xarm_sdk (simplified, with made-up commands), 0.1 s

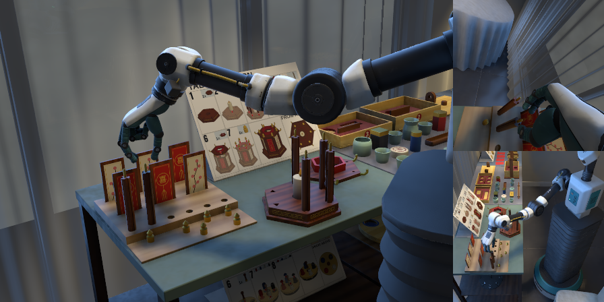R 703 -63 199, 0 0 -100, 87 50 0, 29, tips 15 25 124, 24 68 125, 6 69 125, -10 40 66, -21 39 60. Base. Camera 12 794 611, 46 -82 -36, -88 -47 -5
arm.set_servo_cartesian([703.4, -62.9, 199.1, 179.9, -0.1, 119.8])
arm.set_gripper_position(257)
arm.move_thumb(15.0, 24.6, 124.4)
arm.move_index(24.2, 68.4, 125.0)
arm.move_middle(6.0, 68.8, 125.2)
arm.move_ring(-9.8, 40.1, 65.9)
arm.move_little(-21.4, 39.0, 59.6)
base.move(0.0, 0.0, 0.0)

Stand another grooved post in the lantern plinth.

arm.set_servo_cartesian([703.9, -63.3, 184.3, 179.9, -0.2, 119.8])
arm.set_gripper_position(259)
arm.move_thumb(14.4, 24.1, 124.4)
arm.move_ring(-9.9, 39.9, 65.4)
arm.move_little(-21.5, 38.9, 59.3)
base.move(0.2, 0.0, 0.0)
